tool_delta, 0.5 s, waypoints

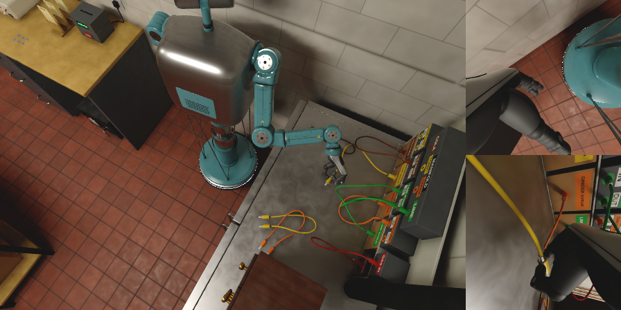R 362 1177 360, -41 78 -48, 75 -1 -66, 4, tips 18 33 106, 18 60 108, 6 44 63. L -305 1625 1003, -27 66 -70, -12 -75 -65, 96, tips 15 12 123, 21 -106 124, 4 -106 125. Base. Camera 2282, -4 92 39, 100 5 0

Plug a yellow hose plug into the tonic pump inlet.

R500468499500500500496t500505498i501494497m500500500 L500500500m500500500 B489472500
